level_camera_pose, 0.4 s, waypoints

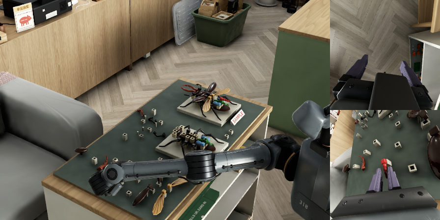R -171 1219 1392, 14 63 76, 77 42 -49, 19. L 196 1404 931, 0 100 0, -55 0 84, 94. Base. Camera 2110, 1 54 84, 100 -2 0
R457805598514563576577542451019 L549851483500600500445500584094 B500500500

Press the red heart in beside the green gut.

R458795597510576564578535447022
